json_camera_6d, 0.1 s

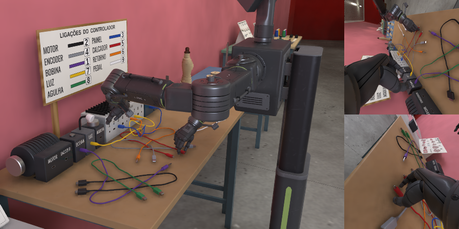R 42 150 1517, -23 86 47, -65 22 -73, 18, tips 12 18 104, 13 60 105, 6 37 62, -9 34 55, -18 33 49. L -195 17 1195, -53 68 51, -46 28 -84, 17, tips 13 -18 104, 13 -60 105, 6 -36 62, -8 -34 56, -18 -33 50. Base. Camera 652, 2 -94 -33
{"right": {"position": [0.042, 0.150, 1.517], "rotation": [0.725, 0.468, -0.506, -0.651, 0.223, -0.726], "gripper": 0.018, "thumb": [0.012, 0.018, 0.104], "index": [0.013, 0.060, 0.105], "middle": [0.006, 0.037, 0.062], "ring": [-0.009, 0.034, 0.055], "little": [-0.018, 0.033, 0.049]}, "left": {"position": [-0.195, 0.017, 1.195], "rotation": [0.715, 0.679, -0.165, -0.460, 0.280, -0.843], "gripper": 0.017, "thumb": [0.013, -0.018, 0.104], "index": [0.013, -0.060, 0.105], "middle": [0.006, -0.036, 0.062], "ring": [-0.008, -0.034, 0.056], "little": [-0.018, -0.033, 0.050]}, "base": [0.000, 0.000, 0.000]}

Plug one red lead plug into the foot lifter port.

{"right": {"position": [0.042, 0.150, 1.518], "rotation": [0.724, 0.468, -0.507, -0.651, 0.221, -0.726], "gripper": 0.011, "thumb": [0.012, 0.023, 0.104], "index": [0.013, 0.056, 0.105], "middle": [0.006, 0.037, 0.062], "ring": [-0.009, 0.034, 0.055], "little": [-0.018, 0.033, 0.049]}, "left": {"position": [-0.195, 0.017, 1.195], "rotation": [0.715, 0.679, -0.165, -0.460, 0.280, -0.843], "gripper": 0.017, "thumb": [0.012, -0.018, 0.104], "index": [0.013, -0.061, 0.105], "middle": [0.006, -0.036, 0.062], "ring": [-0.008, -0.034, 0.055], "little": [-0.018, -0.033, 0.050]}, "base": [0.000, 0.000, 0.000]}
